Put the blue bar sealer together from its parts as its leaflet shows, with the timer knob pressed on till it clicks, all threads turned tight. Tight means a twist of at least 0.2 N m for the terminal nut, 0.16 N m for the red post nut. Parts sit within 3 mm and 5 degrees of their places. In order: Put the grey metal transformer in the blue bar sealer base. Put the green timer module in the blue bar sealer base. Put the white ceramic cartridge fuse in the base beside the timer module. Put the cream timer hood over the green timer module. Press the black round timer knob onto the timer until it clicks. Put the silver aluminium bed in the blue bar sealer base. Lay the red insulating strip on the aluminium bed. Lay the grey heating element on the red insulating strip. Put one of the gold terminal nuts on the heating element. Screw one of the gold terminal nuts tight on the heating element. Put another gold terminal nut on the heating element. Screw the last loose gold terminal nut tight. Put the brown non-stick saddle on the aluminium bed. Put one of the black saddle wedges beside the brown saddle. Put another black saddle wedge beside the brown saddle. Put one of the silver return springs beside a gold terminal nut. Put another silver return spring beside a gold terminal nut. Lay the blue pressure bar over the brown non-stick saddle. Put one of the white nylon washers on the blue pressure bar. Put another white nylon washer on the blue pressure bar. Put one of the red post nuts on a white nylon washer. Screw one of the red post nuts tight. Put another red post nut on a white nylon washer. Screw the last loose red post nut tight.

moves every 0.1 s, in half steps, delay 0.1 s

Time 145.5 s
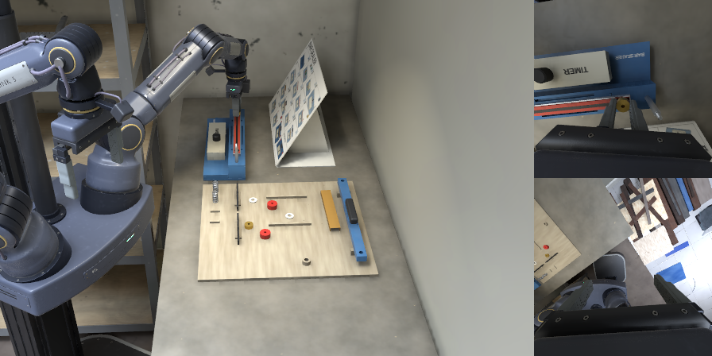C534 R424660480500600500454500411110e355634496 L475768736500600500528500596022e455677668

L498498500500620500500
L498498500500618500500
L498498500500620500500
L498498500500622500500
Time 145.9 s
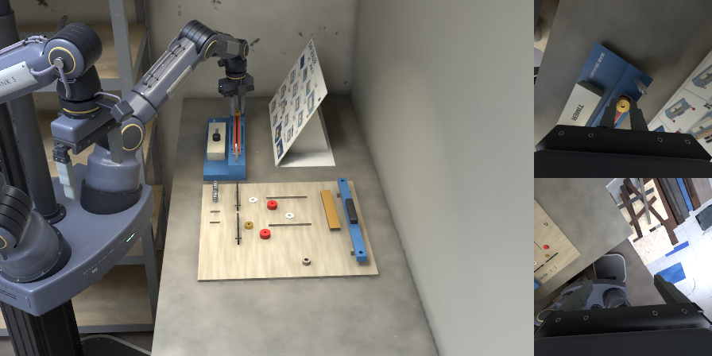C534 R424660480500600500454500411110e355634496 L475768736500600500593500538022e451675670

L498498500500622500500
L498498500500620500500
L498498500500620498500
L498498500500622498500
